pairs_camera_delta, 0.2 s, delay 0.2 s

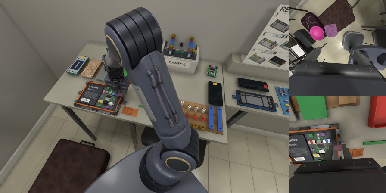R -131 -17 758, -1 56 83, 97 22 -13, 31. L -507 229 218, 0 57 82, 81 -49 33, 110. Base. Head -36 56. Camera 674, 0 -56 -83

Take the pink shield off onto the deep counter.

R: position x=+90 y=+18 z=+4 rotation rx=+0.0 ry=+0.5 rz=-0.4 grip=-31 | L: position x=+0 y=+0 z=+0 rotation rx=+0.0 ry=-0.1 rz=+0.0 | base forward=+0 left=+0 turn_left=+0.0
